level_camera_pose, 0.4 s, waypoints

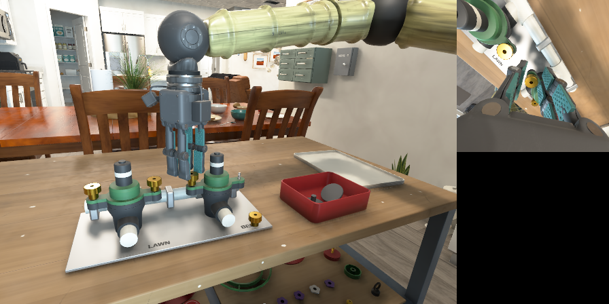R -77 185 475, 0 100 0, 53 0 85, 31. Camera 1105, 1 31 95, 100 -4 0
R481546369500600500553500585031

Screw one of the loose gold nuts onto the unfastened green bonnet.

R480546366501600500470500595031
